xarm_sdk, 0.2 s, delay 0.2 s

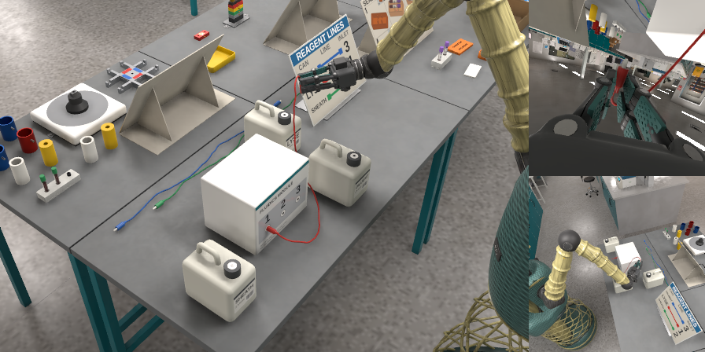R 704 -514 331, 95 26 -17, -26 96 0, 13. Base. Camera 680 1079 1396, 7 -74 -67, -100 -9 0
arm.set_servo_cartesian([704.4, -514.2, 330.7, -179.0, 80.2, -163.8])
arm.set_gripper_position(101)
base.move(0.0, 0.0, 0.0)

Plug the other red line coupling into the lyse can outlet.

arm.set_servo_cartesian([738.9, -564.3, 268.7, -175.7, 87.0, -166.4])
arm.set_gripper_position(0)
base.move(-0.3, 0.0, 0.0)
